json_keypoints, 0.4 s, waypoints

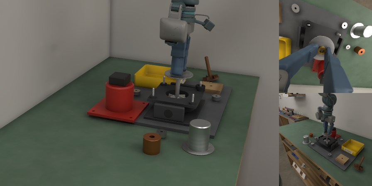R 581 116 133, -3 12 -99, -28 95 12, 23. Camera 40 1086 488, 53 -77 -36, -82 -58 4
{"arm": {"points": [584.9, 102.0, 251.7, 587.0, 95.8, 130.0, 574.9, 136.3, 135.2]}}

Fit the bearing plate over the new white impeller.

{"arm": {"points": [585.3, 101.9, 216.6, 584.1, 106.4, 96.3, 578.4, 125.5, 98.7]}}
